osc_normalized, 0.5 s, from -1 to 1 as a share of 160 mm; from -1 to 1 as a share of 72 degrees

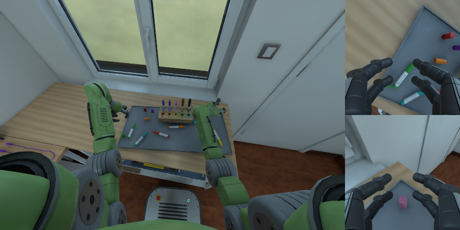R 670 -283 96, 58 -65 -49, -75 -66 0, 36, tips 18 -26 146, 18 26 147, -18 26 146, -18 -26 147. L 524 360 139, 21 0 -98, 49 -87 11, 35, tips 18 25 147, 18 -25 147, -18 -25 147, -18 25 147. Base. Camera 107 6 734, 60 4 -80, 7 -100 0

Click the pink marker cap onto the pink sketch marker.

[0.006, 0.003, -0.238, -0.007, 0.000, 0.000, 0.63, 0.000, 0.041, 0.000, 0.000, -0.050, 0.000, 0.000, -0.047, 0.000, 0.000, 0.050, 0.000, 0.000, 0.000, 0.000, 0.000, 0.000, 0.000, 0.45, 0.000, 0.000, 0.000, 0.000, 0.000, 0.000, 0.000, 0.000, 0.000, 0.000, 0.000, 0.000, 0.000, 0.000, 0.000]
